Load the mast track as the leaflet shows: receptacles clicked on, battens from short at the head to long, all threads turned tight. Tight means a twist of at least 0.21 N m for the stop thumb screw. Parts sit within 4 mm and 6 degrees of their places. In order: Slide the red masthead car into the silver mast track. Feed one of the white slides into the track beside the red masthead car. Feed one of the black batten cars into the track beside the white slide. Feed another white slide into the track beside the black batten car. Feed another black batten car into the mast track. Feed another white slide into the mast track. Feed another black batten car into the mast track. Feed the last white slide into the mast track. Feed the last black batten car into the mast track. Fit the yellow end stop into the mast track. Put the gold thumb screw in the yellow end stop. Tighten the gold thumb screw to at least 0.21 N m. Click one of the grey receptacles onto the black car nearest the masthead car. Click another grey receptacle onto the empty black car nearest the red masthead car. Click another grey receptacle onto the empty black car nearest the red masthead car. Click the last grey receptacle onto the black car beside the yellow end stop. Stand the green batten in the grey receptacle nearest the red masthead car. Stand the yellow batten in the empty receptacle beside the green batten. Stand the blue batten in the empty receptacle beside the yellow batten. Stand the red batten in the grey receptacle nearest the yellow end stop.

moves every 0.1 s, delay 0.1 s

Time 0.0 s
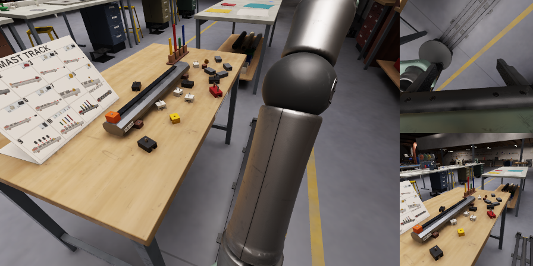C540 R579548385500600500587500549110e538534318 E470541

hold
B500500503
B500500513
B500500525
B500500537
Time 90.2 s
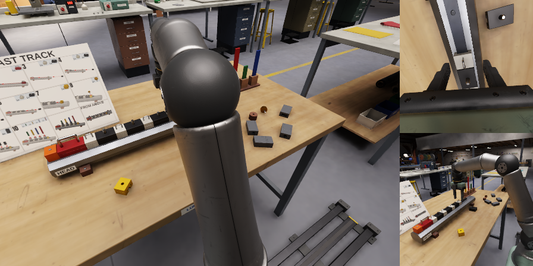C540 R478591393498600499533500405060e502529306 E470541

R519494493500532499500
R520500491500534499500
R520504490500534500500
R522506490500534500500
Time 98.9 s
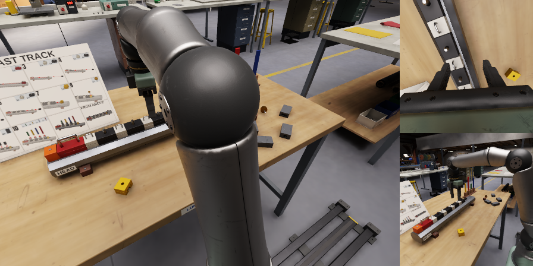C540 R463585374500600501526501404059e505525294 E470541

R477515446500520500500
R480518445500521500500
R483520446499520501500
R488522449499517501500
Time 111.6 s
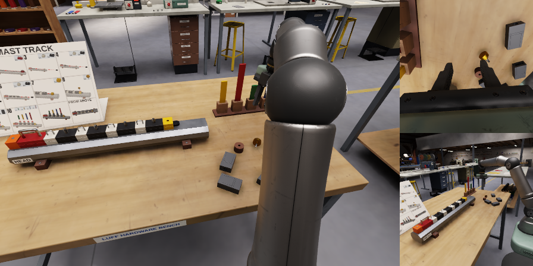C540 R553593388479596483560499420049e538534312 E490541

R495512472487470514500
R496514474486471511500
R498515477486474509500
R499513483489481506500
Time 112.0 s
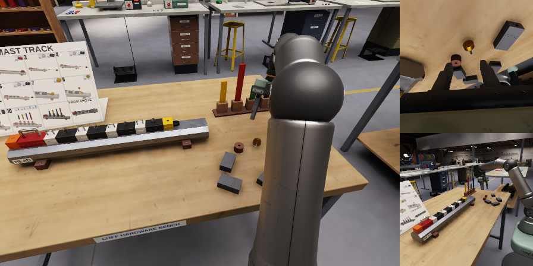C540 R552598378475587458586500449049e540536316 E490541

R500510489493489503500
R500505494497495501500
R500502498
hold
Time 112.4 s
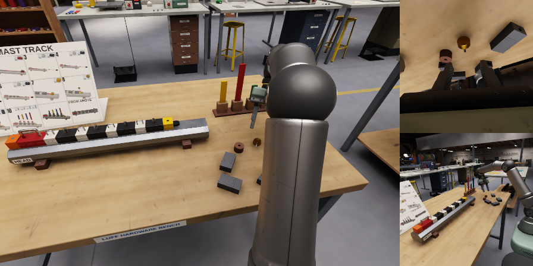C540 R551602373479582447593500463049e540539319 E490541

R500500501500500500500
R499502500
R499509500
R498518501
R498528501
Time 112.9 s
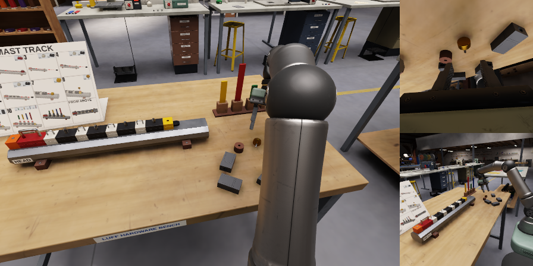C540 R551604373479582447593500463049e540539319 E490541

R499532501
R500524501
R500514500500500500500
R500506499
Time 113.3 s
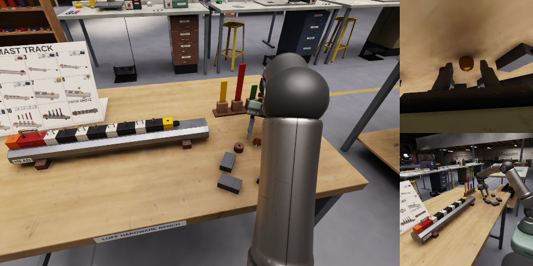C540 R551615374479582447593500463049e540541322 E490541

hold
hold
R500500501500500500460
R500500501500500500460
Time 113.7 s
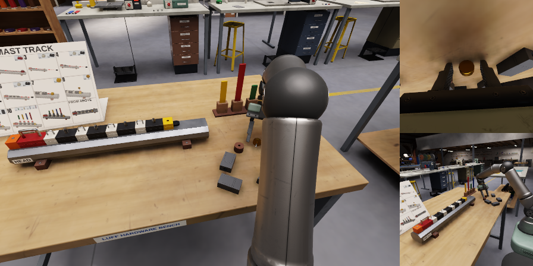C540 R551617374479582447593500463049e540541322 E490541

R500500500500500500468
hold
hold
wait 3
R499495500501499500500
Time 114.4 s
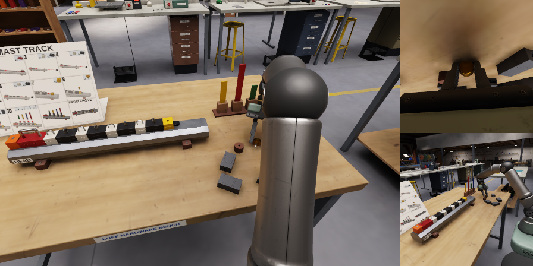C540 R551617374479582447593500463026e540541322 E490541

R496488501504499499500
R489481502510497496500
R480477503517494494500
R469475505524491493500
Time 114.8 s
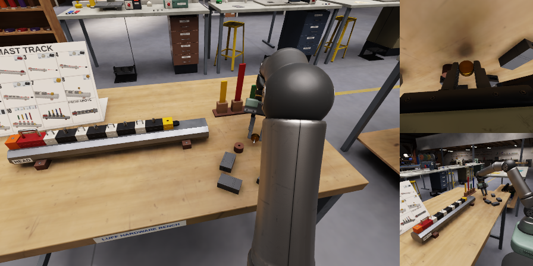C540 R547611374484588455594500466026e538538317 E490541

R461476506528489492500
R455478507530489493500
R452480507530490494500
R448480508531490495500
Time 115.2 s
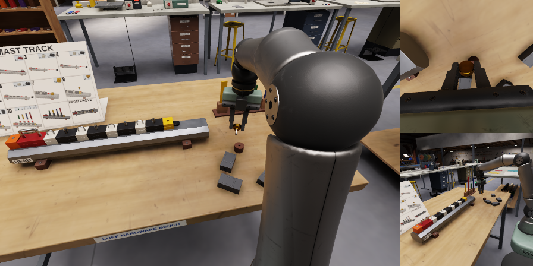C540 R530601377499600495598500482026e531526295 E490541

R445480508533489497500
R445481507533489498500
R446482507531489499500
R445484507531489501500
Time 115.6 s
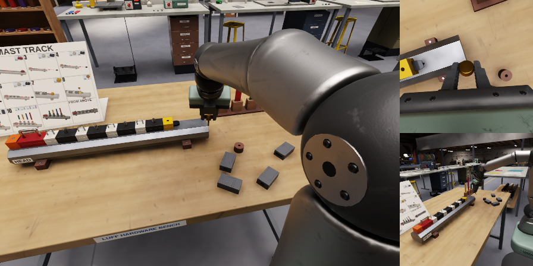C540 R506593381501591542600500498026e531521273 E490541

R447486506531490502500
R457490504525491502500
R467496503518493502500
R473499503515495503500
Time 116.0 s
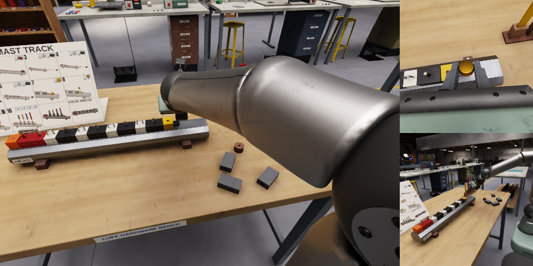C540 R485587383491566574599500513026e532521264 E490541

R477501502513496502500
R482503501510496502500
R487503501506497501500
hold
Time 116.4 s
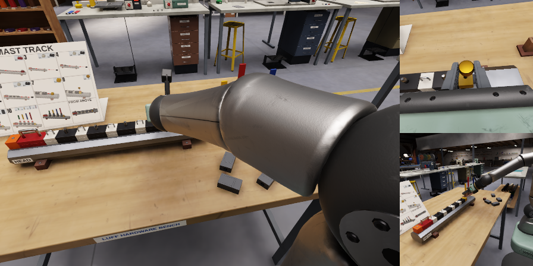C540 R475588383483552584598500519026e531521265 E490541

hold
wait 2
R500500500
R500502500500501501500
R500504500
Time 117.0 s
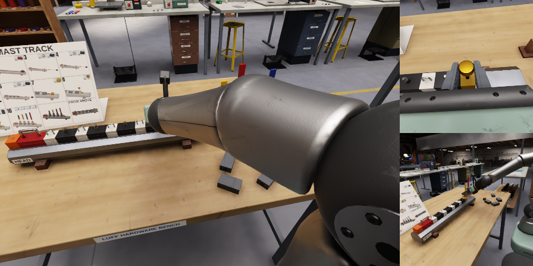C540 R475588384483551584598500520026e530521266 E490541

R501505500
R501506500
R500506500
R500505500
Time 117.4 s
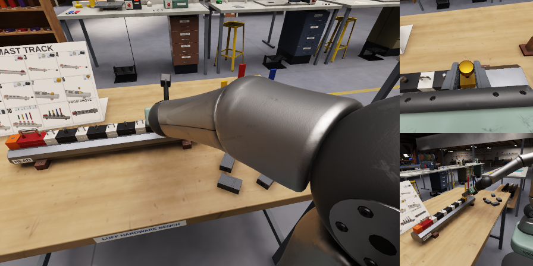C540 R475590384483551584598500519026e530521266 E490541

R500505500
R500505500
R500505500
R500505499
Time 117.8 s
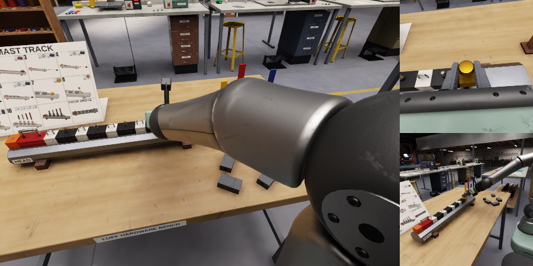C540 R475593384484551584598500519026e530521268 E490541

R500505500
R500505500
hold
R500500500
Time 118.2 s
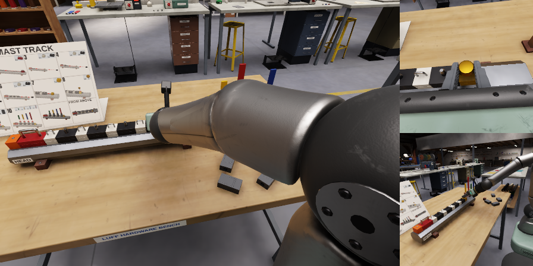C540 R475595383483551584598500519026e529521269 E490541

hold
hold
hold
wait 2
R500500500500500500515
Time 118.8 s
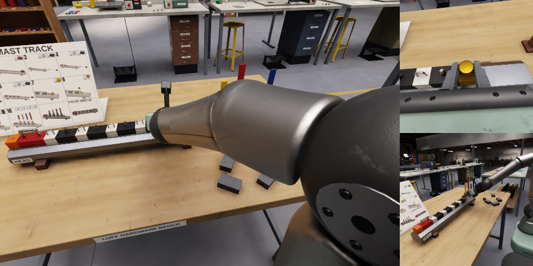C540 R475595383484551584598500519026e529521268 E490541

hold
hold
hold
R500499500
R500494498
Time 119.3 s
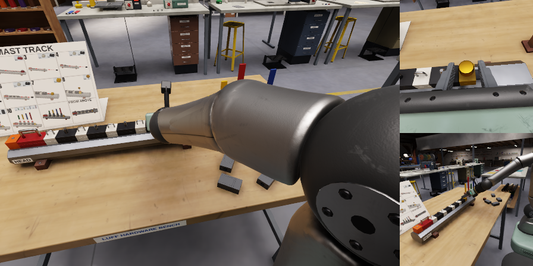C540 R475595383484551584598500519041e529521269 E490541

R501485496
R501468496
R501453497
R500449499498497500500
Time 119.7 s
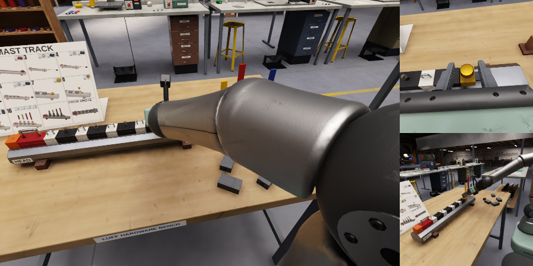C540 R475587382484551584598500519041e531521264 E490541

R498452501497493499500
R497466501495488498500
R497482500493484497500
R497490501493483497500
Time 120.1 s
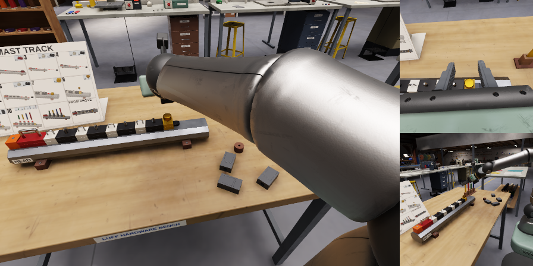C540 R475567382476555580596500529041e535521259 E490541

R496495500492480496500
R496499499491477494500
R495502498491474493500
R496504497491471492500
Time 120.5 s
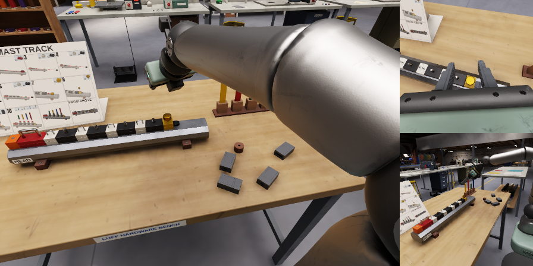C540 R473565382459566562583499555041e537521264 E490541

R497505497491470491500
R498507497492469489500
R499509497493469488500
R500511498494469487500
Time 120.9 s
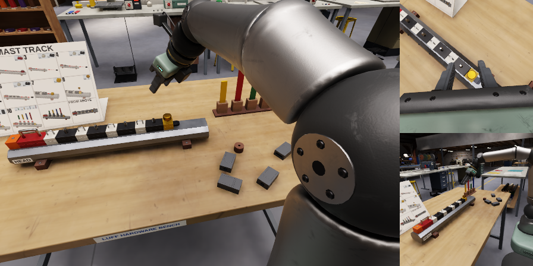C540 R472567381448580531551499586041e529522276 E490541

R501513498496470486500
R502514499498470486500e476511530
R502514499499470486500
R502515500501469486500
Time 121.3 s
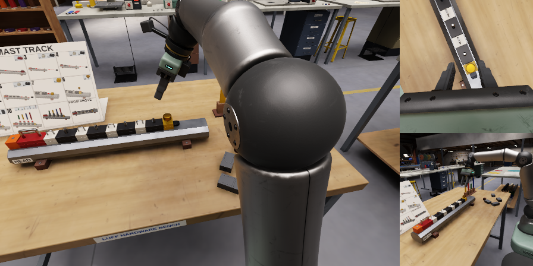C540 R472572380458591504506499600041e518526290 E490541

R504516501503469486500
R504518501504469487500
R503520502506469487500
R503523504508470488500
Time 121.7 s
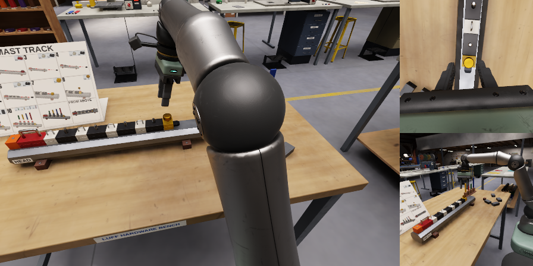C540 R474580380482598492454499589041e510531299 E490541

R502527503508472489500
R502529503506479492500
R501527502505486495500
R501518502503493498500
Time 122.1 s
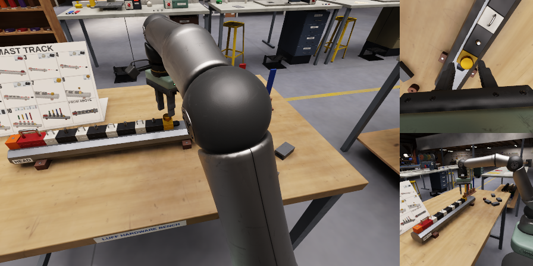C540 R475591382498600498426500568041e509531299 E490541

R500508500
R500503500500500500500
R500501500500500500460
R500501500500500500460
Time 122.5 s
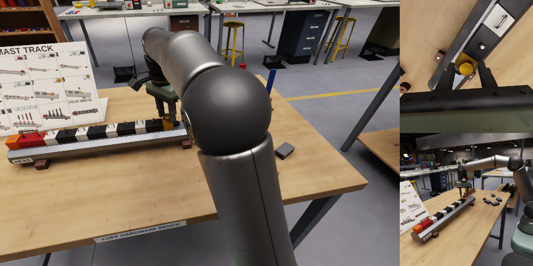C540 R475596382500600500422500563041e509531298 E490541

R500501500500500500490
R500501500500500500490
R500501500500500500490
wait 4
R500501500500513500500
R500500500500528500500
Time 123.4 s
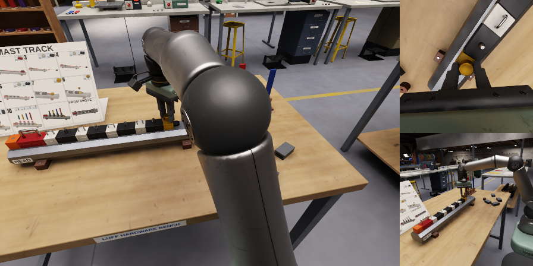C540 R475596382500600500424500565026e509531298 E490541

R500500500500542500500e492502497
R500500500500553500500
R500500500500557500500
R500500500500558500500
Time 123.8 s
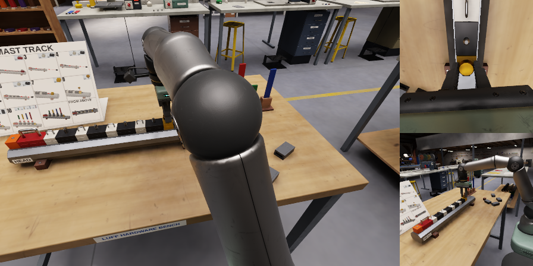C540 R475596382500600500482500598026e506531297 E490541

R500500500500559500500e489502496
R500500500500558500500
R499500500500558500500
R500501500500559500500
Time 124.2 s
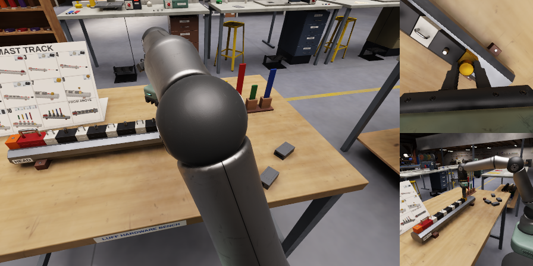C540 R475596382500600500565500576026e502532295 E490541

R500501500500558500500
R500501500500558500500e487504497
R500501500500557500500
R500501500500556500500
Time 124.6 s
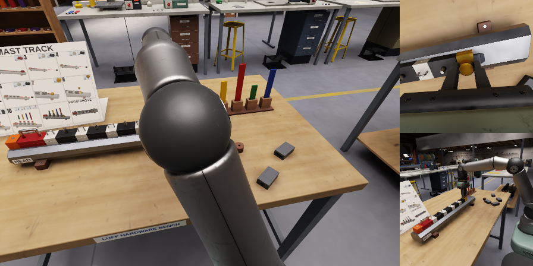C540 R475596382500600500600500497026e498534294 E490541

R500501500500557500500
R500501500500558500500e484507497
R500501500500558500500
R500501500500558500500
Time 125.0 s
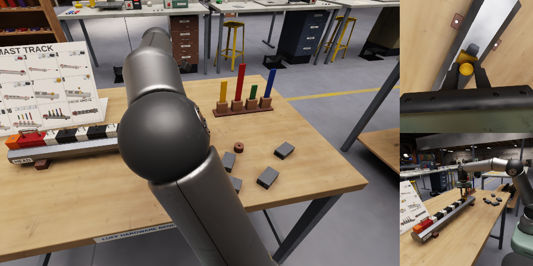C540 R475596382500600500562500422026e492536293 E490541

R500501500500558500500e482509497
R500501500500558500500
R500501500500558500500
R500501500500557500500
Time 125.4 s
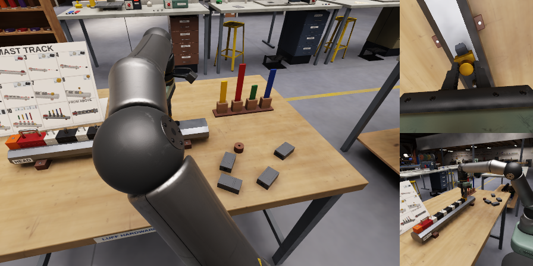C540 R475596382500600500468500405026e483541292 E490541

R500501500500547500500e483512500
R500501500500534500500
R500501500500518500500
R500501500500506500500
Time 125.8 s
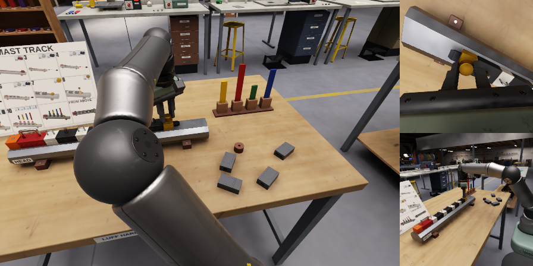C540 R475596382499600500425500434026e478544292 E490541

hold
hold
R500501500500499500510
hold
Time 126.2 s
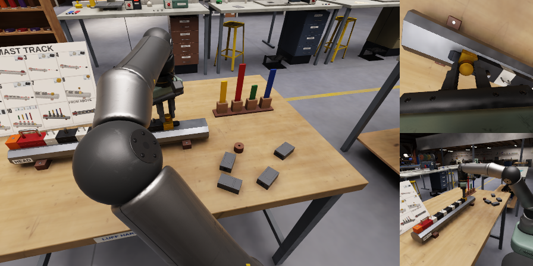C540 R475596382500600500424500435027e477545291 E490541

R500500500
hold
R500500500500498500500
R500500500500489500500
R501500500500477500500
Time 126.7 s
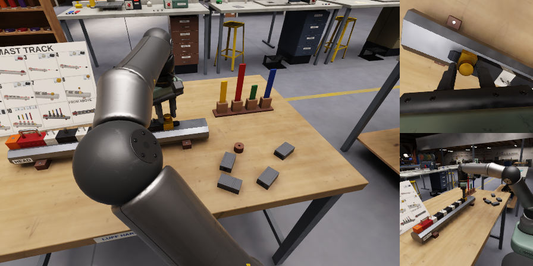C540 R475596382500600500425500434036e478544291 E490541

R500500500500462500500
R500500500500451499500
R500499500500446500500e515491502
R500500500500445500500
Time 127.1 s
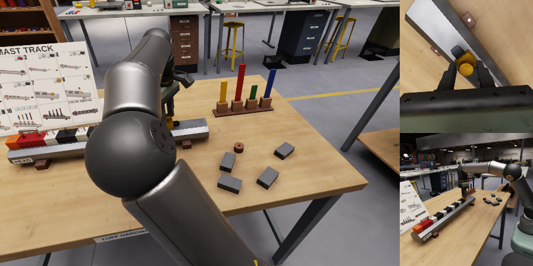C540 R475596382500600500469500405036e483541292 E490541

R500500500500445500500
R500500500500445500500
R501500500500446500500
R500500500500447500500e512494502
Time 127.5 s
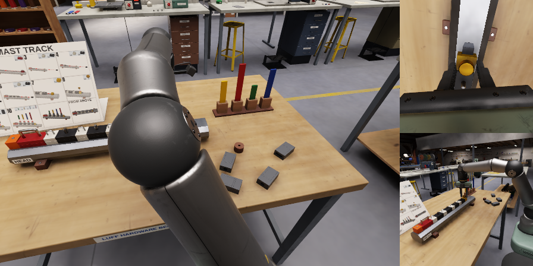C540 R475596382500600500551500414036e490537293 E490541

R500500500500447500500
R499500500500446500500
R501499500500445500500
R500499500500444500500
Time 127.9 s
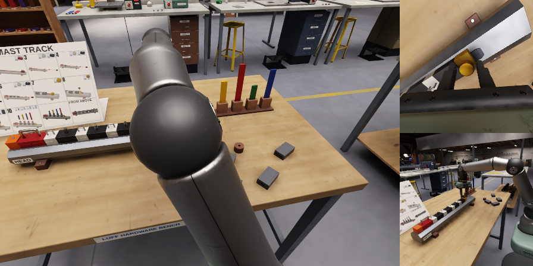C540 R475596382500600500598500478036e496534294 E490541

R500500500500445500500e508498503
R500500500500446500500
R500500500500446500500
R501500501500446500500
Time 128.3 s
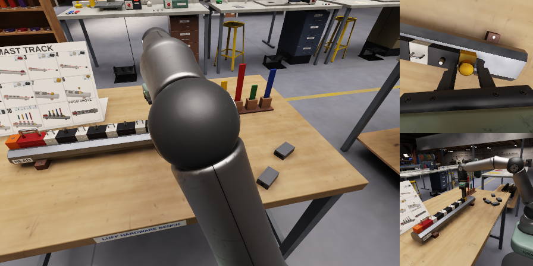C540 R475596382500600500581500558036e501533295 E490541

R500500500500446500500
R500500500500446500500
R500500500500445500500e505499502
R500501500500445500500
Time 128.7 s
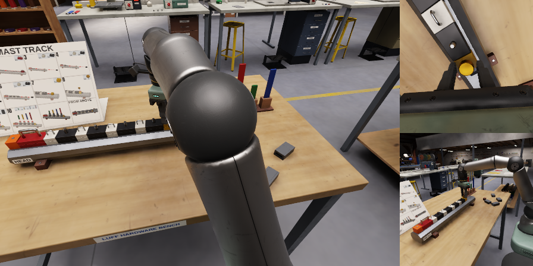C540 R475596382500600500512500599036e505532297 E490541

R499500499500445500500
R501500500500447500500
R500500500500457500500
R500500500500470500463
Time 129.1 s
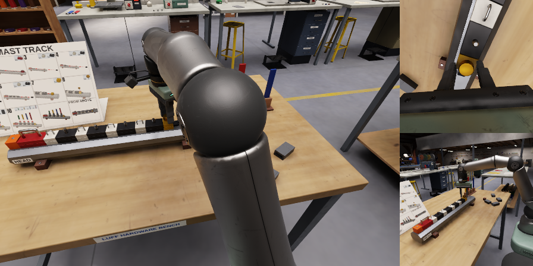C540 R475596382500600500435500576036e508531298 E490541

R500500500500484500500
R500500500
hold
R500500500500502500500
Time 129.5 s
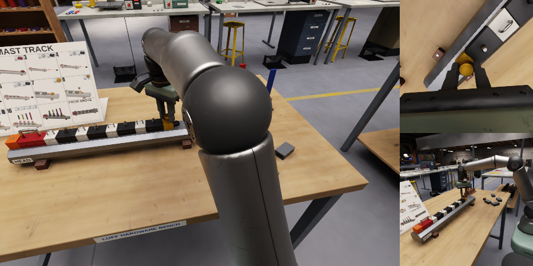C540 R475596382500600500416500554026e509531298 E490541

R500500500500512500500
R500500500500524500500
R500500500500538500500e493501496
R500500500500548500500
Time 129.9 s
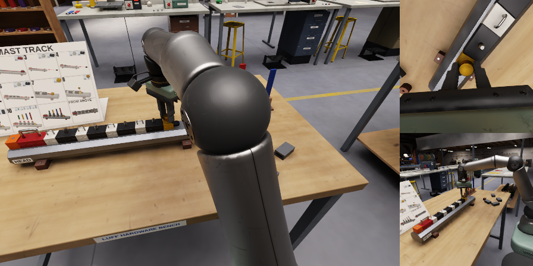C540 R475596382500600500427500569026e508531298 E490541

R500500500500553500500
R500500500500555500500
R500500500500555500500
R500500500500555500500e490502496
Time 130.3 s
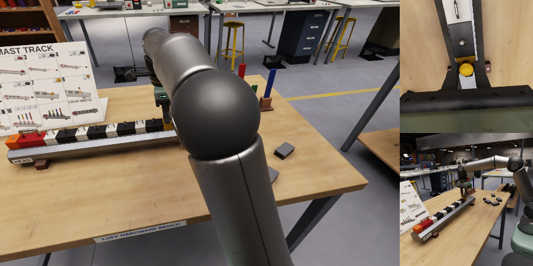C540 R475596382500600500497500600026e505532297 E490541

R500500500500554499500
R500500500500554499500
R500500500500554500500
R500500500500554500500
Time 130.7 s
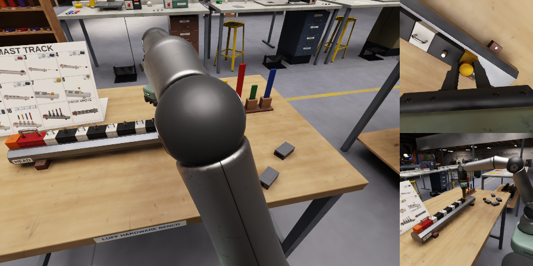C540 R475596382500600500572500570026e501533296 E490541

R500500500500554500500e488503496
R500500500500553500500
R500500500500554500500
R500500500500555500500
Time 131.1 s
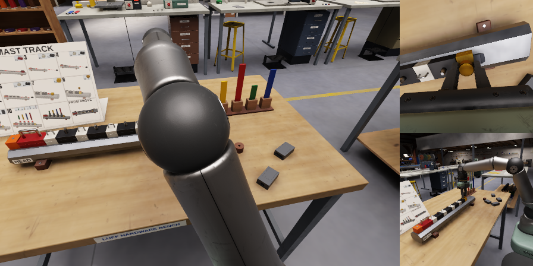C540 R475596382500600500600500495026e497534294 E490541

R500500500500555499500e485506496
R500500500500555500500
R500500500500554500500
R500500500500553500500e484509498
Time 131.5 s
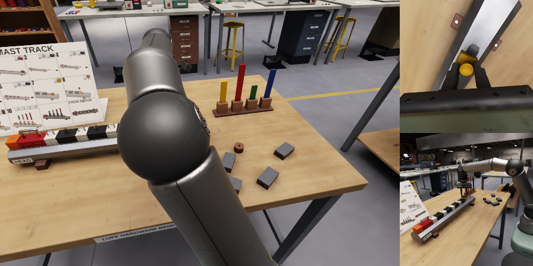C540 R475597382500600500563500422026e491536293 E490541

R500500500500554500500
R500500500500555499500
R500500500500555500500
R500500500500555500500e481512499
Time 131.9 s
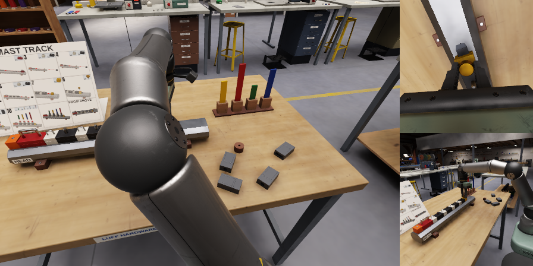C540 R475596382500600500485500401026e484540292 E490541

R500500500500554500500
R500500500500551500500
R500500500500542500500
R500500500499531500500
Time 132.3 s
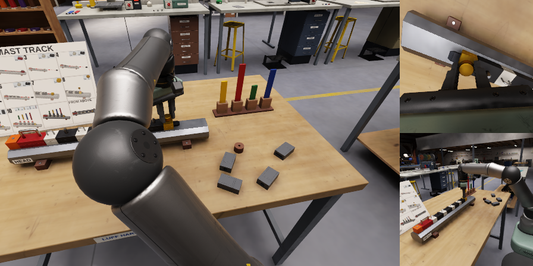C540 R475597382500600500418500443026e477545291 E490541

R500500500500517500500
hold
hold
R500500500500500500510
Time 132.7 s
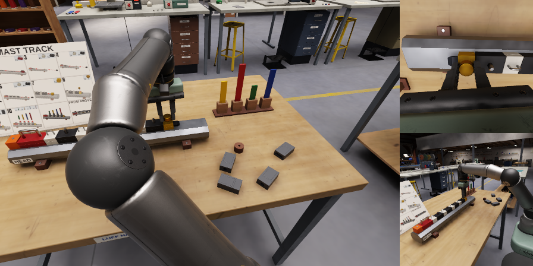C540 R475597382500600500405500470026e474547292 E490541

hold
hold
hold
R500500500500498500500
